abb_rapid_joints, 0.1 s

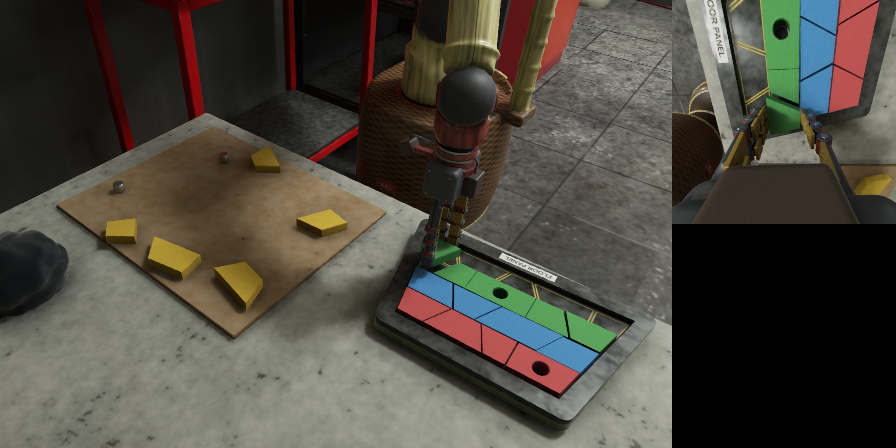R joints -34 11 33 95 0 40 -60, 475 295 77, 0 0 -100, 100 8 0, 50. Torso joints 103. Base. Camera 1138 609 709, -60 -49 -64, -65 76 2
MoveAbsJ [-33.6,10.7,33.1,95.4,-0.3,40.5,-60.5], vmax, fine, tool0;
g_MoveTo 50.4;
Set_torso [103.4];
Set_base [0.0,0.0,0.0];

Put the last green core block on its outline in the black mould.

MoveAbsJ [-33.6,11.2,33.5,95.3,-0.3,39.5,-60.5], vmax, fine, tool0;
g_MoveTo 44.5;
